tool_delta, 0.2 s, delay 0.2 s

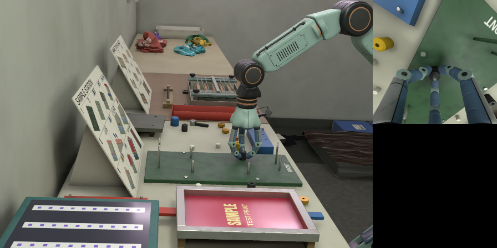R 198 527 1402, 1 100 0, 6 0 -100, 16, tips 0 -15 146, 14 8 146, -14 8 146. Base. Camera 561, 1 30 95, 100 -5 0

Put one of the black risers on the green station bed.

R500500503500500500513t500491500i507504500m494504500
